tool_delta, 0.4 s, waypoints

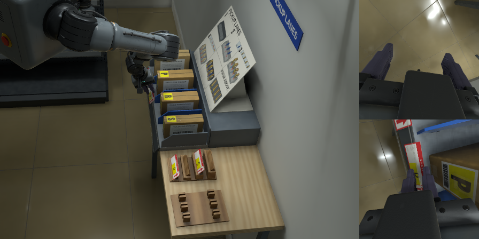R -48 1350 1526, 32 91 25, 92 -36 13, 16. L -381 1243 1850, 0 100 0, 78 0 -62, 94. Base. Camera 1397, 5 71 70, 100 -7 0

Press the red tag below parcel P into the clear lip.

R513488497520500504537 L500500500 B500500500
